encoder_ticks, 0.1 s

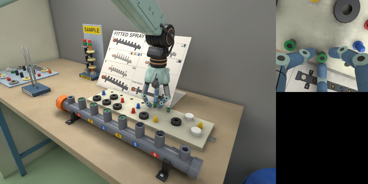R joints 1 52 65 0 56 -87, 622 -14 34, -1 0 -100, 8 100 0, 27, tips 0 -22 147, 19 11 147, -18 11 147. Torso joints 287. Base. Camera 118 -289 353, 73 52 -43, 58 -81 1
2063,2644,2791,2053,2684,1060,27,0,-22,147,19,11,147,-18,11,147,287,0,0,2048

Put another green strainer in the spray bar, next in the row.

2063,2644,2791,2053,2684,1060,19,0,-15,147,14,8,147,-12,8,147,287,0,0,2048
